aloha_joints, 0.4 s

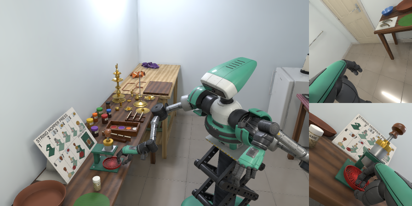R joints 70 42 -80 99 2 -92 100, 622 -245 808, 36 -29 -89, 68 -57 46, 12, tips 15 34 124, 24 60 126, 6 61 125, -10 41 60, -22 40 55. L joints 148 107 -97 129 83 -96 31, 372 416 1072, 1 0 -100, -98 -19 -1, 77, tips 15 -1 124, 24 -93 126, 6 -93 126, -10 -41 66, -21 -40 59. Torso joints 192. Base. Camera 1067 933 1748, -45 -79 -41, -87 50 0
[2.576, 1.869, -1.688, 2.259, 1.454, -1.679, 0.540, 0.80, 0.015, -0.001, 0.124, 0.024, -0.093, 0.126, 0.006, -0.093, 0.126, -0.010, -0.041, 0.066, -0.021, -0.040, 0.059, 1.228, 0.733, -1.403, 1.722, 0.041, -1.606, 1.746, 0.12, 0.015, 0.034, 0.124, 0.024, 0.060, 0.126, 0.006, 0.061, 0.125, -0.010, 0.041, 0.060, -0.022, 0.040, 0.055, 0.192, 0.000, 0.000, 0.000]

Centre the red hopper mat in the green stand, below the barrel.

[2.576, 1.869, -1.688, 2.260, 1.454, -1.680, 0.541, 0.80, 0.015, -0.001, 0.124, 0.024, -0.093, 0.125, 0.006, -0.093, 0.126, -0.010, -0.041, 0.066, -0.022, -0.039, 0.059, 1.211, 0.692, -1.483, 1.713, -0.169, -1.687, 1.813, 0.13, 0.015, 0.033, 0.124, 0.023, 0.061, 0.126, 0.006, 0.061, 0.125, -0.010, 0.040, 0.065, -0.021, 0.039, 0.058, 0.192, 0.000, 0.000, 0.000]
